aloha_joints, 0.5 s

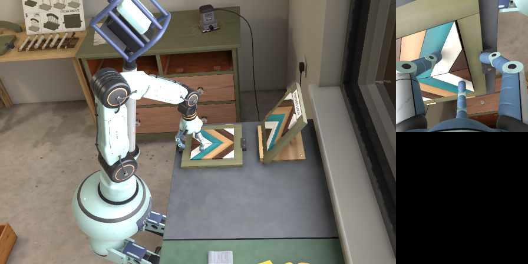R joints -53 -9 131 -12 49 -90, 202 243 43, -3 3 -100, -87 49 4, 76, tips 0 -49 146, 39 22 147, -39 22 147. Torso joints 22. Base. Camera 767 -947 1226, -31 69 -65, 94 32 -11
[-0.929, -0.151, 2.295, -0.203, 0.851, -1.578, 0.54, 0.000, -0.049, 0.146, 0.039, 0.022, 0.147, -0.039, 0.022, 0.147, 0.022, 0.000, 0.000, 0.000]

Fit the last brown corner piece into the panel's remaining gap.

[-0.993, -0.241, 2.249, -0.271, 0.959, -1.486, 0.52, 0.000, -0.045, 0.146, 0.039, 0.022, 0.147, -0.039, 0.022, 0.146, 0.022, 0.000, 0.000, 0.000]
